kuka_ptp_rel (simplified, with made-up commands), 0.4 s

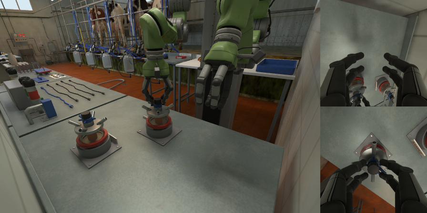R joints -24 5 80 13 42 -122 110, 532 3 157, 0 -1 -100, 72 -69 0, 29, tips 19 -23 147, 18 21 147, -18 21 147, -18 -22 147. L joints 4 -6 51 84 48 -131 -134, 571 230 215, 41 2 -91, 91 2 41, 46, tips 19 31 147, 18 -30 147, -18 -31 146, -18 31 146. Torso joints 811. Base. Camera 928 365 383, -67 -60 -44, -65 76 -4

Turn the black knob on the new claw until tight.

R: PTP_REL {A1 1.78, A2 -9.39, A3 6.53, A4 9.81, A5 -0.55, A6 -2.61, A7 -0.70}
R: GRIP(56.9)
R: SET_thumb({thumb_x 0.0, thumb_y -14.9, thumb_z 0.1})
R: SET_index({index_x 0.0, index_y 17.7, index_z 0.1})
R: SET_middle({middle_x 0.0, middle_y 17.0, middle_z 0.0})
R: SET_ring({ring_x 0.0, ring_y -16.3, ring_z 0.1})
L: PTP_REL {A1 -0.06, A2 -1.45, A3 1.52, A4 -1.38, A5 -1.53, A6 2.28, A7 -1.46}
L: GRIP(45.9)
SET_torso({t1 5.6})
